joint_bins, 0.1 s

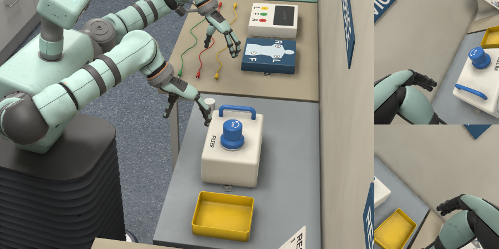R joints 131 73 -83 104 -116 95 -153, 540 -163 334, 0 0 -100, 100 9 0, 81, tips 13 -10 103, 18 89 104, 3 90 105. L joints 87 82 -33 114 123 -108 73, 505 241 295, -1 0 -100, -96 27 1, 81, tips 13 9 103, 18 -89 104, 3 -89 105. Torso joints 159. Base. Camera 895 -1145 1091, -27 75 -60, 95 32 -2

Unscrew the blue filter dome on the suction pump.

128 128 128 128 128 128 128 255 128 128 128 128 128 128 128 128 128 127 118 128 123 127 130 115 255 128 127 129 128 128 128 128 128 128 128 128 128 128
